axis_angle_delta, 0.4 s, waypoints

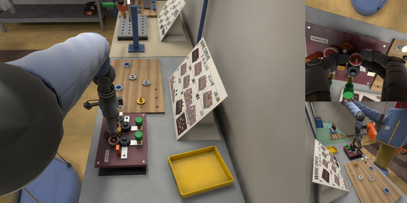R 590 -192 73, -1 0 -100, 8 100 0, 29, tips 0 -28 158, 15 20 159, -15 26 160. Base. Camera 590 -725 730, 21 67 -71, 96 -29 1

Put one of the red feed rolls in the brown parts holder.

position: 0.2 0.3 4.2; rotation: -0.03 -0.09 1.00 4.0; gripper: 1.2; thumb: 0.0 0.5 -0.1; index: 0.0 -0.2 -0.1; middle: 0.0 -0.7 -0.2
base: 0.0 0.0 0.0
